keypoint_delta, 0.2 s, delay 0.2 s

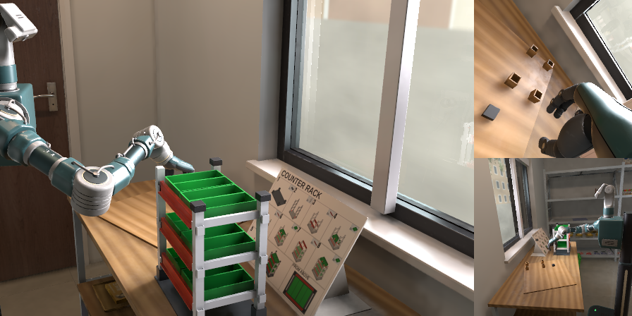R -168 617 1569, 11 99 -12, 76 0 65, 39, tips 15 20 124, 24 74 126, 7 73 125, -10 40 66, -21 39 60. Base. Camera 776, 1 30 95, 100 -2 0

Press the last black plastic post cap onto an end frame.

R466581551503500495502501509t500499500i500500500m500499500r500500500l501500500
